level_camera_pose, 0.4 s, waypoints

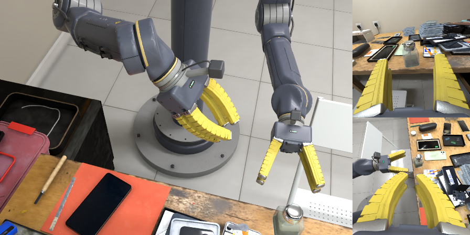R 102 608 450, 69 68 -25, -42 9 -90, 17. L 264 783 422, -18 11 -98, -98 0 18, 100. Camera 843, 0 79 62, 100 -1 0
R526652362569568475458509410017 L566696355482511402402500518100

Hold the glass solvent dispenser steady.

R549664346561570463448500415016
